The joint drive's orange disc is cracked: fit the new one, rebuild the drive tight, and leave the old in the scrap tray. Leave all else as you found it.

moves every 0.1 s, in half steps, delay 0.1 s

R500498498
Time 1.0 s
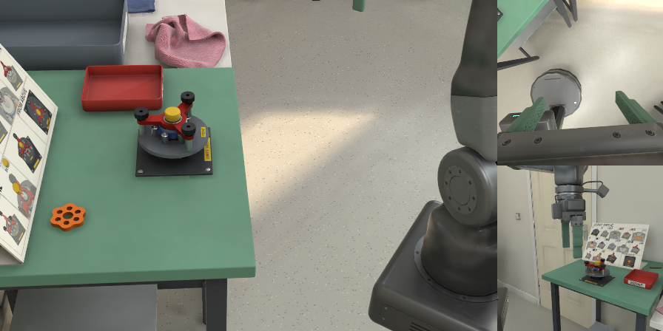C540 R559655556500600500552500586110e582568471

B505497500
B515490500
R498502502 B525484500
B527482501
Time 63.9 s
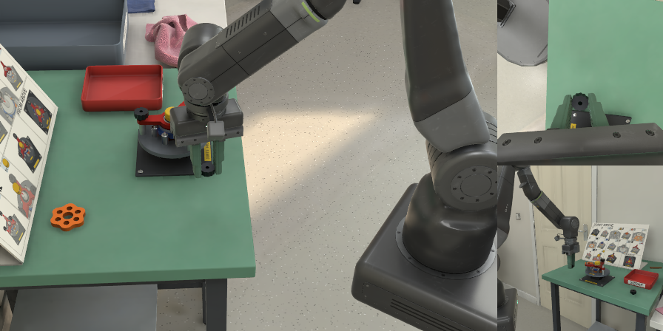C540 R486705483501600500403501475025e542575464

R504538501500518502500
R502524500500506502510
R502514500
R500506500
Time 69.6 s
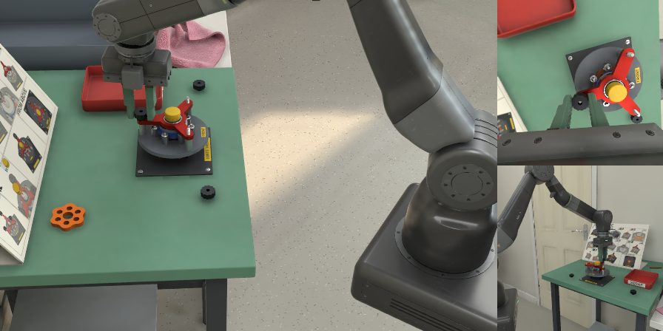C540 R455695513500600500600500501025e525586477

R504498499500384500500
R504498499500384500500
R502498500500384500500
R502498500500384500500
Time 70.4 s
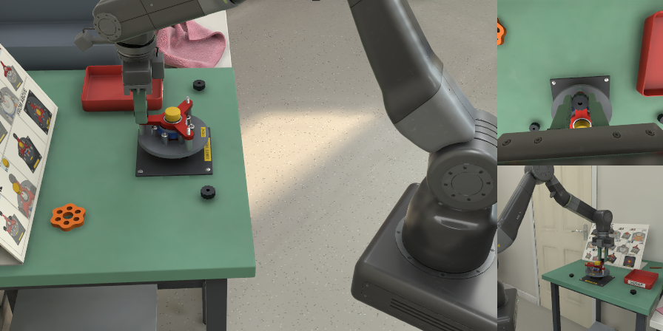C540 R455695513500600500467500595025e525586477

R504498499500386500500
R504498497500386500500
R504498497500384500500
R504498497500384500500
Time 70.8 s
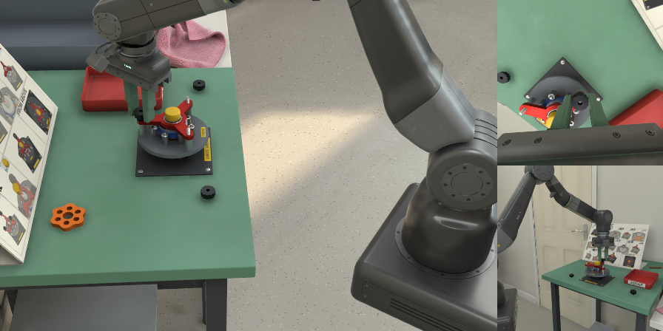C540 R455695513500600500406500534025e525586478

R504498497500386500500
R504498497500386500500
R504498497500384500510
R504498497500384500506
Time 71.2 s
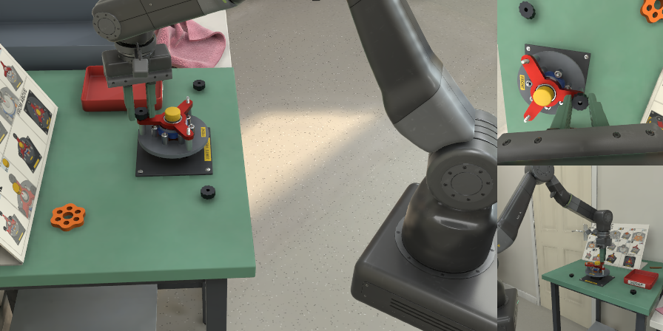C540 R455695513500600500414500449025e525586478

R504498497500400500500
R502498500500482500500
R502498502500570500500
R502498500500610500500
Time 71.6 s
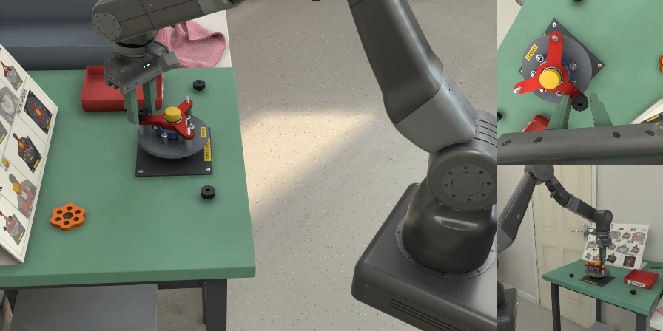C540 R455695512500600500430500429031e525586477

R502498500502616502500
R502498500502616500500
R502498500500616500500
R500500500500614500500
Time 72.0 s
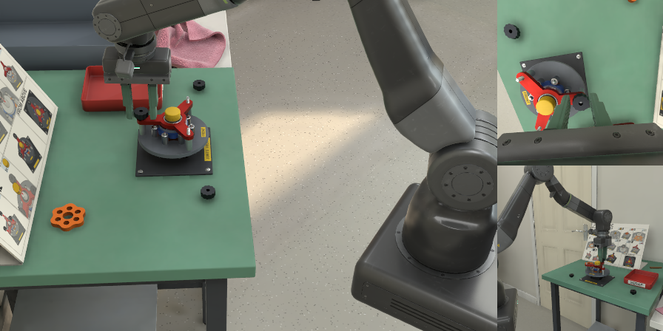C540 R455695512500600500400500510031e525586477

R502500500500614500500
R502498500500614500500
R502498500500616502500
R502498500500616502500
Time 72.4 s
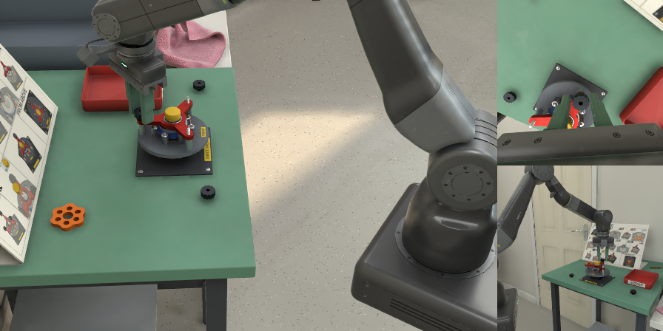C540 R455695513500600500454500589031e525586477

R504498499500614500500
R502498500500614500500
R502498500500616500500
R502498500500616500500
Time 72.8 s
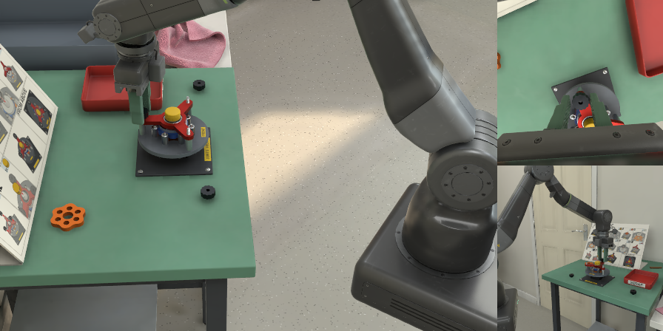C540 R455695512500600500529500596031e525586477

R502500500500614500500
R502500500500614500500
R502498500500616502500
R502498502500616502500
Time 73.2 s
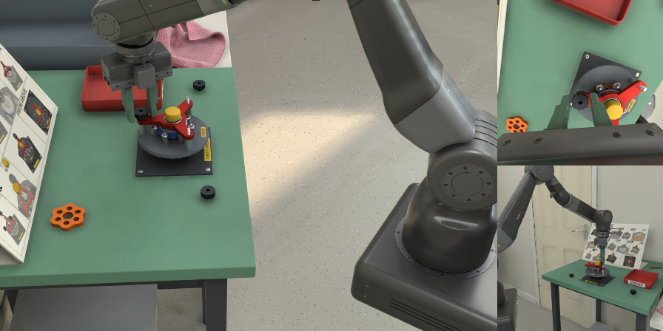C540 R455695512501600500592499538031e524587477

R502498500500614500500
R502498500500614500500
R502498500500616502500
R502498500500616502500
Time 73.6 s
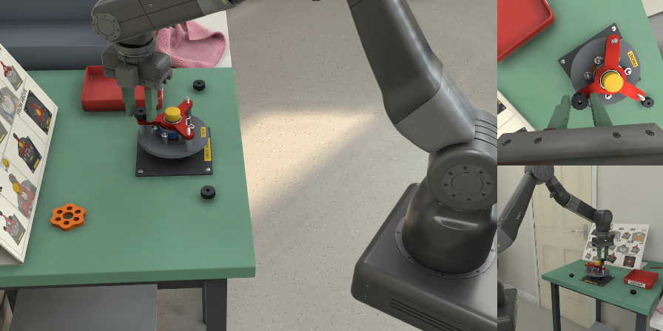C540 R455695513500600500588500452031e524586477

R502498500500614500489
R502500500500614500500
R502500500500600500500
R504498497500518500500
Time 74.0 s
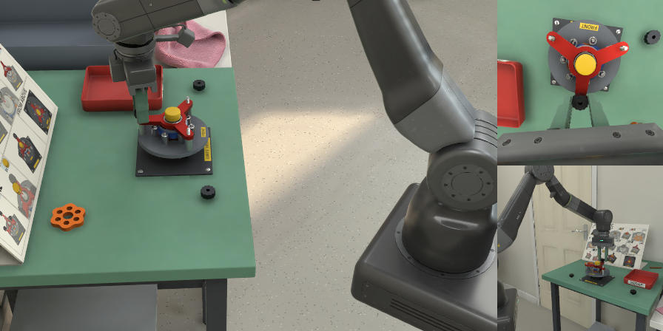C540 R455695513500600500520500402025e524586477

R504498499500428500500
R504498499500390500500
R504498499500384500500
R504498499500384500500
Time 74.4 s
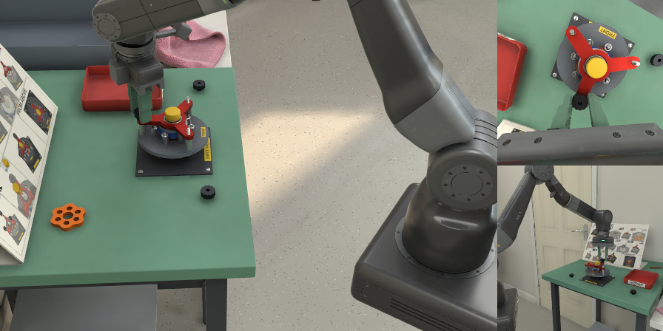C540 R455695513500600500572500431025e525586477

R504498499500382500500
R504498499500382500500
R504498499500384498500
R504498499500384498500
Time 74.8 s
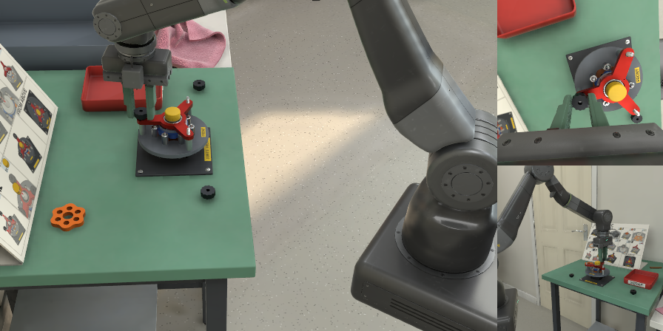C540 R455695513500600500600500501025e525586477

R504498499500382500500
R504498499500384500500
R502498500500384498500
R502498500500384498500
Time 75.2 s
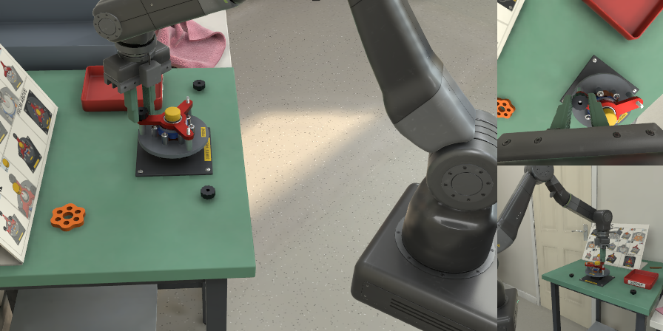C540 R455695513500600500552500585025e525586477

R502498500500386500500
R502498500500386500500
R502498498500384500500
R502498498500384500500
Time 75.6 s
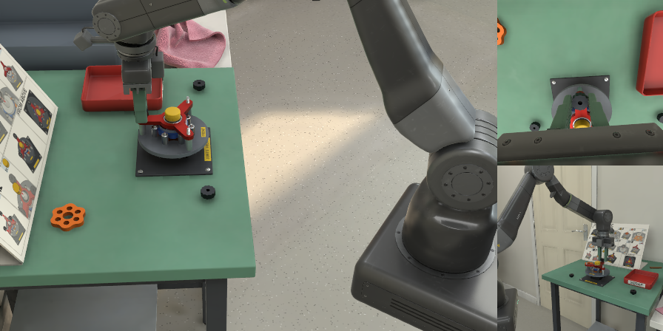C540 R455695513500600500478500598025e525586477

R502498498500384500500
R502498498500386500500
R504498497500386500500
R504498497500384500500
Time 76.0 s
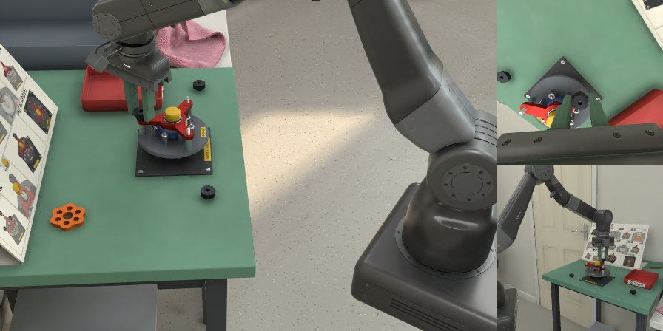C540 R455695513500600500406500535025e525586477

R504498497500384500500
R504498497500386500500
R504498499500386498500
R504498499500384498500
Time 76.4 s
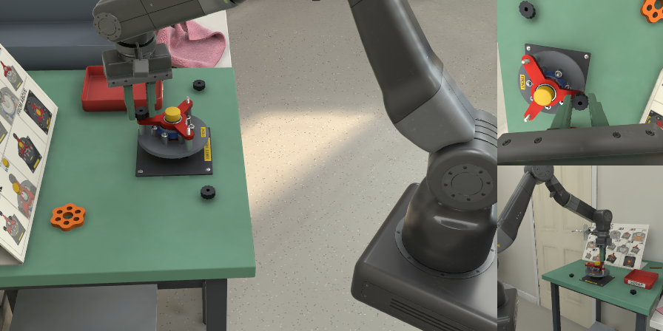C540 R455695513500600501414500449025e525586477

R504498497500392498510
R504498497500434500506
R502498498498478500500
hold
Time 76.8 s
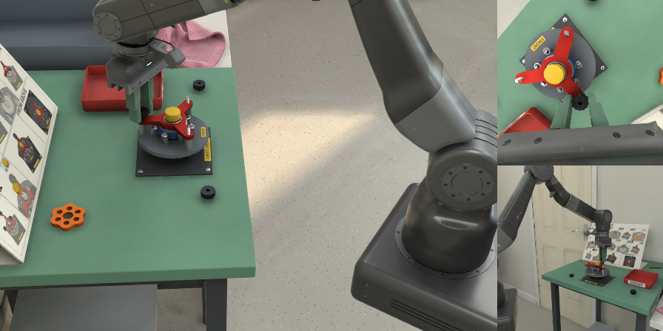C540 R455695513500600500450500413031e525586477

hold
hold
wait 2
R502498500500548500500
R502498500500598500500
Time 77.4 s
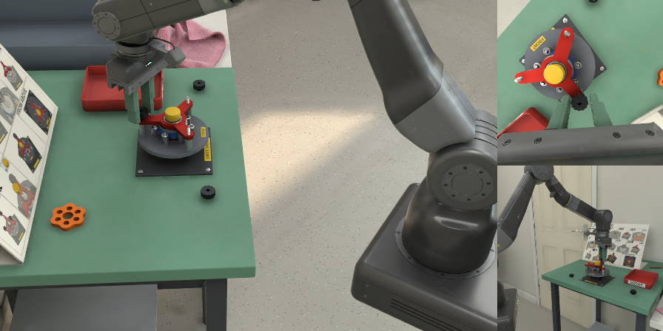C540 R455695512500600500446500416031e525586477

R502500500500614500500
R504500499500616500500
R504498501500616500500
R502498502500614500500
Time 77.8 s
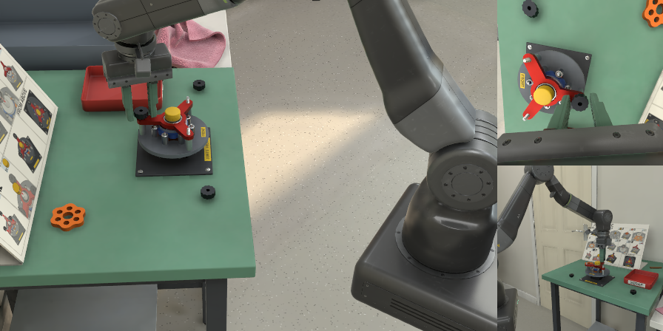C540 R455695512500600500403500477031e525586477

R502498500500614500500
R502498498500616500500
R502498500500616500500
R502498500500614500500
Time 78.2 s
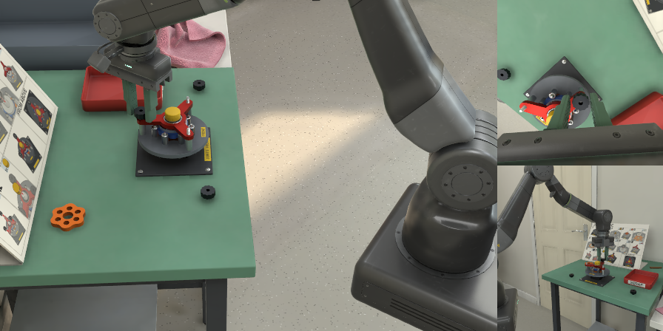C540 R455695512500600500420500561031e525586477

R502498500500614500500
R502498500500616500500
R502500500500616500500
R502500500500614500500
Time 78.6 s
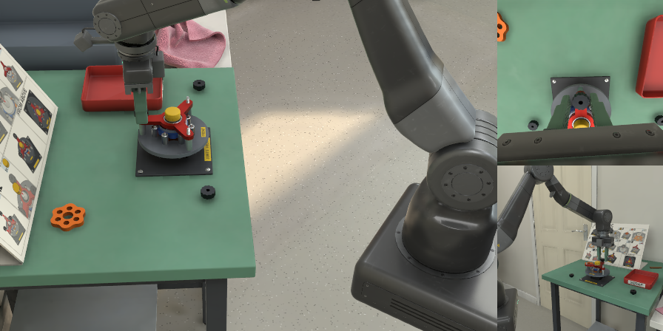C540 R455695513500600500508500600031e525586477

R502498500500614500500
R502498500500616500500
R502498500500616500500
R502498500500614502500
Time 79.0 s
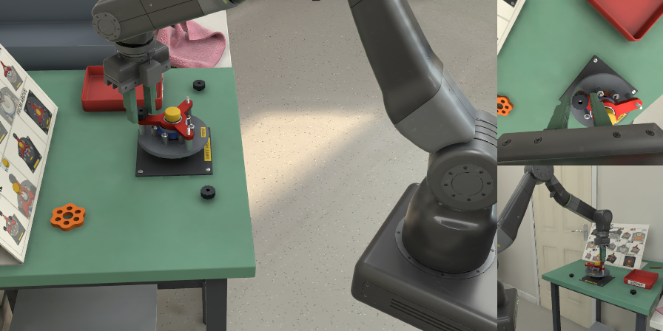C540 R455695512500600500575499566031e525586477

R502498500500614502500
R502498500500616500500
R502500502500616500500
R502500500500614502500
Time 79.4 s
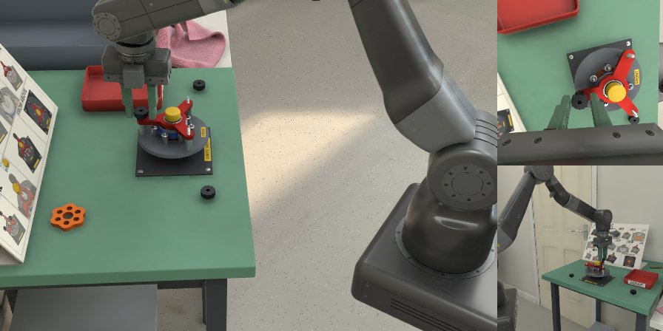C540 R455695512500600500599500483031e525586477

R502498500500614502500
R502496500500616500489
R502498500500616500500
R502500500500598500500
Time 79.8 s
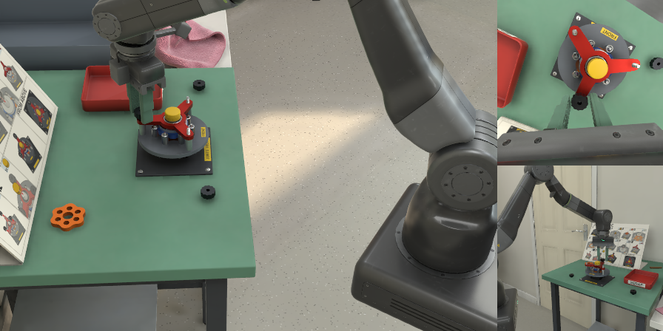C540 R455695513500600500539500408031e525586477

R504498497500516500500
R504498499500430500500
R504498499500392500500
R504498499500384500500
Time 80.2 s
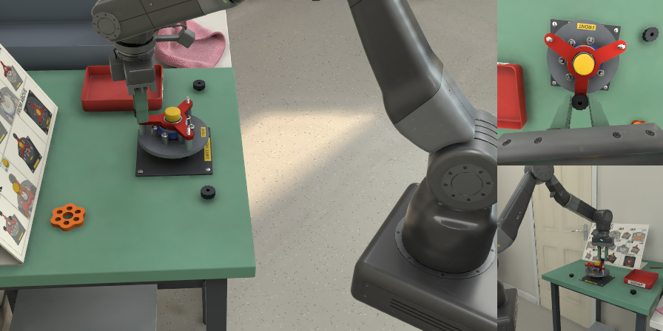C540 R455695513500600500536500407025e525586477

R504498499500382500500
R504498499500382500500
R504498499500384500500
R504498499500384500500
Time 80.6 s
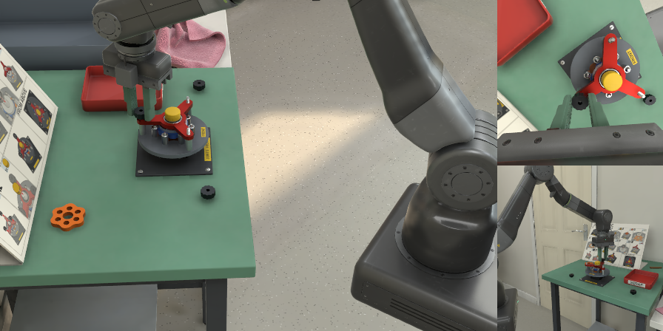C540 R455695513500600500595500469025e525586477

R504498497500382498500
R504498497500382498500
R504498499500384500500
R504498499500384500500
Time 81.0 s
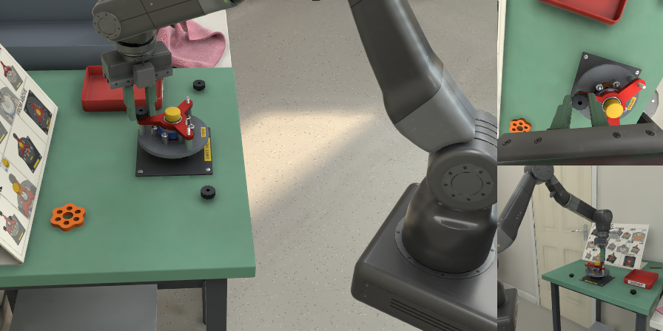C540 R455695513500600500584500554025e525586477

R504498499500382498500
R504498497500382498500
R504498497500384500500
R504498497500384500500
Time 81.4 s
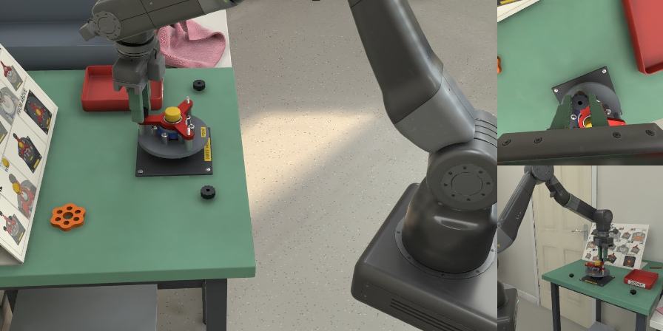C540 R455695513500600500501500600025e525586477

R504498497500384500500
R504498497500382500500
R504498497500382500500
R504498497500384500500
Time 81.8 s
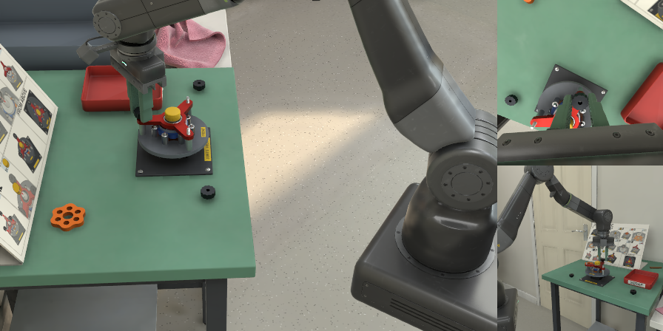C540 R455695513500600500423500564025e525586477

R504498497500384500500
R504498497500384500500
R504498497500384500500
R504498497500382500510
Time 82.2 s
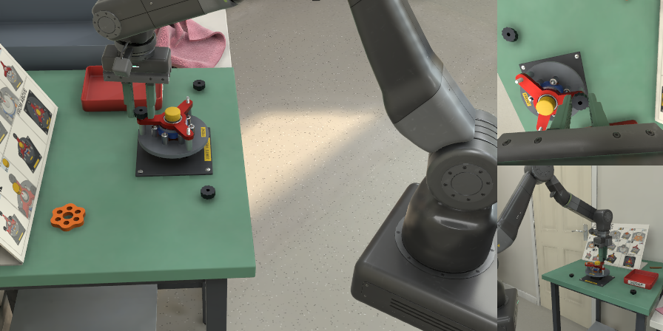C540 R455695513500600500400500492025e525586477

R504498497500382500506
R504498497500400500500
R504498497500482500500
R502498500500568500500
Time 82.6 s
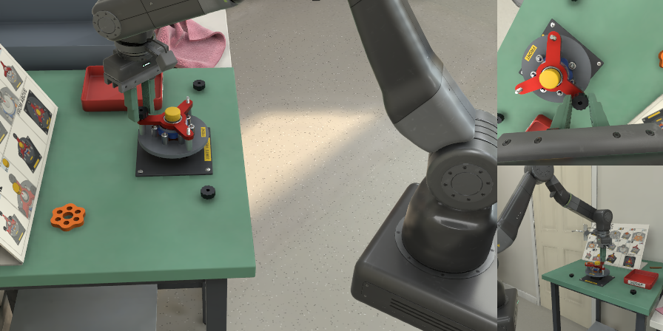C540 R455695513500600500439500421031e525586477

R502500500500606500500
R502500500500614500500
R502498500500616500500
R502498500500616500500
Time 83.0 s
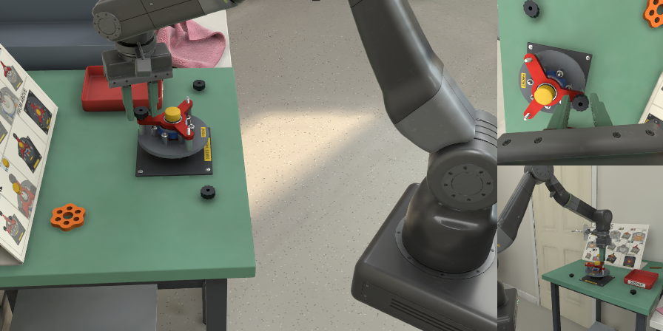C540 R455695512500600500403500476031e525586477

R502498500500616500500
R502498500500616500500
R502498500500614500500
R502500500500614500500
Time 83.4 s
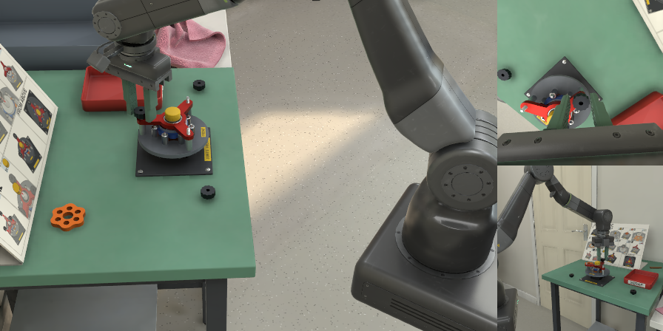C540 R455695512500600500421500561031e525586477

R502500500500616500500
R502498500500616500500
R502498500500614500500
R502498500500614500500
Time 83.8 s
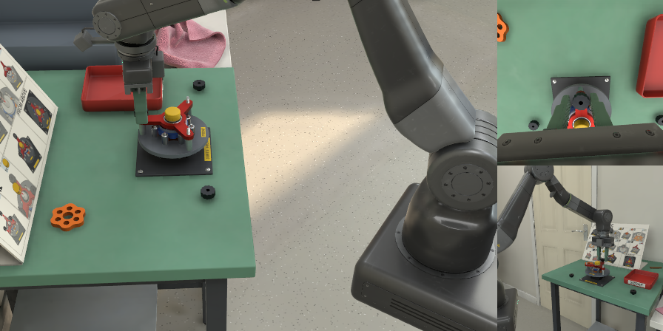C540 R455695512500600500508500600031e525586477

R502498500500614500500
R502498500500614500500
R502498500500616500500
R502498502500616500500
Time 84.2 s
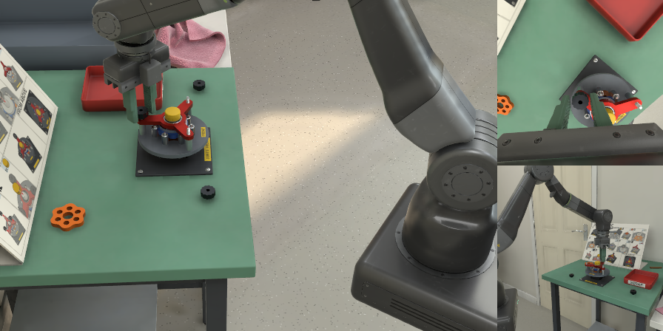C540 R455695512500600500575500566031e525586477

R502498502500614500500
R502500500500614502500
R502500500502616502500
R502498500500616500500
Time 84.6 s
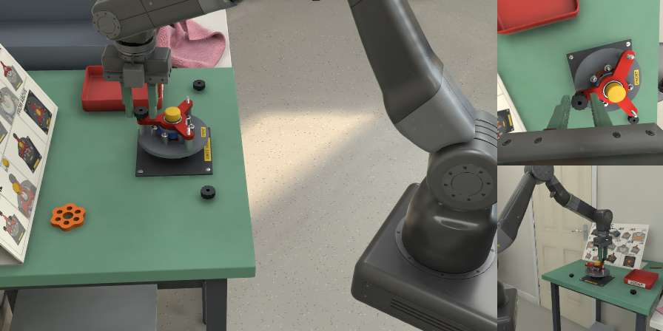C540 R455695513500600500599500484031e525586477

R502498500500614500500
R502498500500614500500
R502498498500616500500
R502498500500608500489
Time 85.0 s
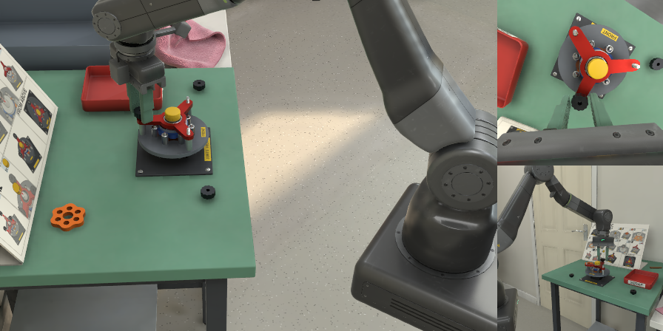C540 R455695513500600500540500408031e525586477

R502498500500566502500
R502498500500522502500
hold
hold
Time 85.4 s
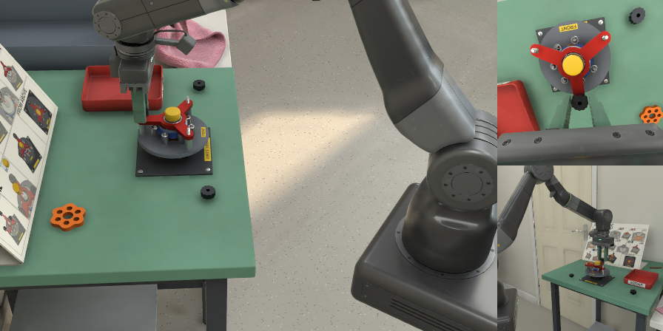C540 R455695513500600500500500400025e525586477

hold
R502498500500500500495
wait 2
R502498498500450500500
R502498498500402500500
R502498498500386500500
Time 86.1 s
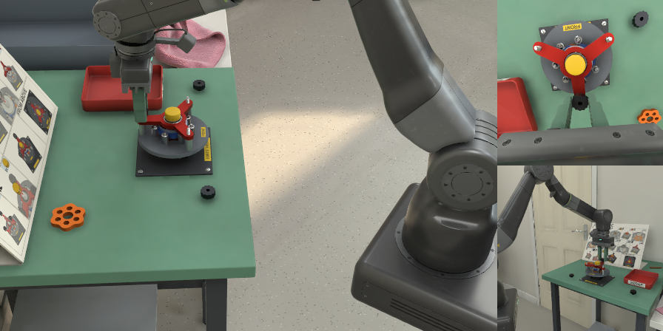C540 R455695513500600500526500403025e525586477

R502498498500384500500
R502498498500384500500
R502498498500384500500
R502500498500384500500
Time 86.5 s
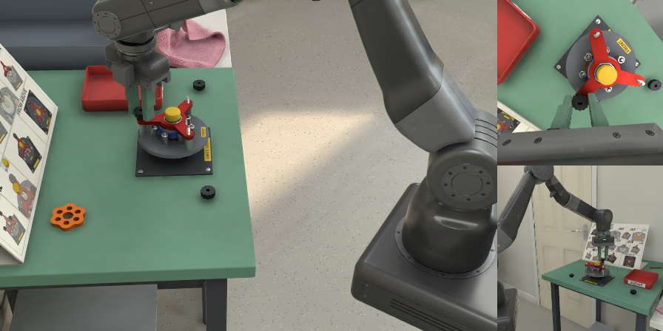C540 R455695513500600500591500458025e525586477

R504500497500384500500
R504500497500384500500
R504500497500384500500
R504500497500384500500
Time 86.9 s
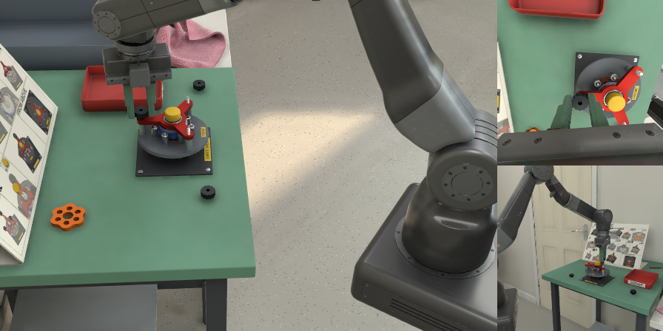C540 R455695513500600500594500534025e525586477

R504500497500384498500
R504500497500384498500
R504500497500384500500
R504500497500384500500
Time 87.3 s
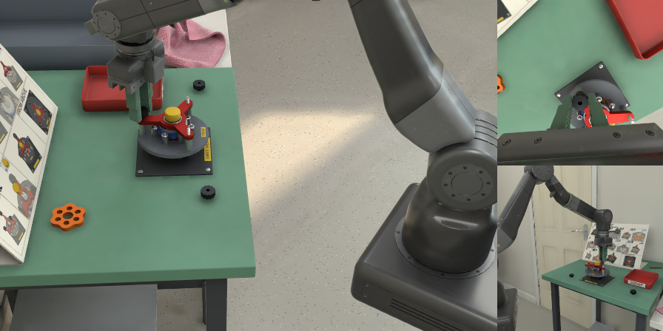C540 R455695513500600500533500594025e525586477

R504500497500384498500
R504500499500382498500
R504500499500382500500
R504500499500384500500
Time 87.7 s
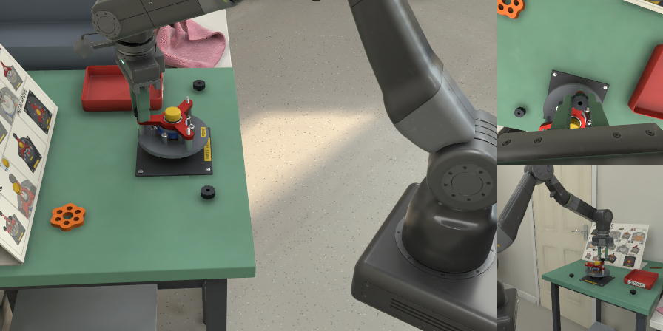C540 R455695513500600500448500585025e525586477

R504500499500386500500
R504500499500386500500
R504500499500384500500
R504500499500384500500
